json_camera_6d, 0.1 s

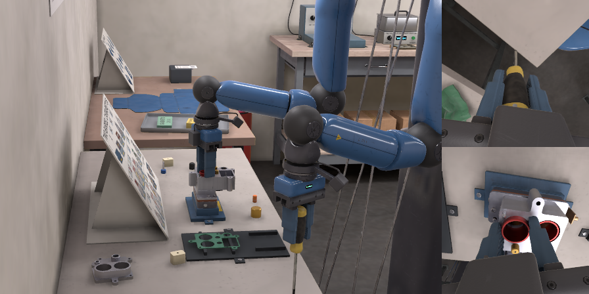R -40 63 1887, -2 95 30, -45 -27 85, 35. L 150 172 1375, -2 96 29, 79 -16 59, 29. Base. Camera 746, 2 -95 -30
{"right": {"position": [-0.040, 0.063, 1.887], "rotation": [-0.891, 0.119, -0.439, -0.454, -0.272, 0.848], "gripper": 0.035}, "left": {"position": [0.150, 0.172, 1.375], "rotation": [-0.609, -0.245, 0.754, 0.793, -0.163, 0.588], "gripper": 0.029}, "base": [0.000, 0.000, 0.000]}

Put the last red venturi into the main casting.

{"right": {"position": [-0.041, 0.064, 1.887], "rotation": [-0.891, 0.118, -0.439, -0.454, -0.272, 0.848], "gripper": 0.050}, "left": {"position": [0.150, 0.172, 1.375], "rotation": [-0.609, -0.245, 0.754, 0.793, -0.163, 0.587], "gripper": 0.000}, "base": [0.000, 0.000, 0.000]}
